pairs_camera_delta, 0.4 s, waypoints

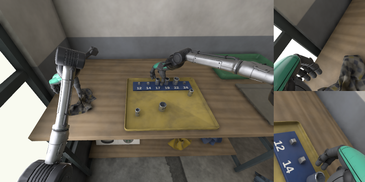R 116 -61 696, 0 70 71, -56 -59 58, 52, tips 15 13 124, 24 81 125, 6 81 125, -10 40 66, -21 39 60. L -270 2 530, -1 71 70, 87 35 -35, 60, tips 15 -9 124, 21 -84 126, 4 -85 125, -12 -85 122, -28 -87 109. Base. Head -1 39. Camera 487, 0 -71 -70

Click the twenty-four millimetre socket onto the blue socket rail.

R: position x=+0 y=-21 z=-47 rotation rx=-0.2 ry=+4.0 rz=+4.0 grip=+1 thumb thumb_x=+0 thumb_y=+0 thumb_z=+0 index index_x=+0 index_y=+0 index_z=+0 middle middle_x=+0 middle_y=-1 middle_z=+0 ring ring_x=+0 ring_y=+0 ring_z=+0 little little_x=+0 little_y=+0 little_z=-1 | L: position x=+0 y=+0 z=+0 thumb thumb_x=+0 thumb_y=+0 thumb_z=+0 index index_x=+0 index_y=+0 index_z=+0 middle middle_x=-1 middle_y=+1 middle_z=+0 ring ring_x=+0 ring_y=+0 ring_z=+0 little little_x=+0 little_y=+0 little_z=+0 | head pan=+0.0 tilt=-0.2
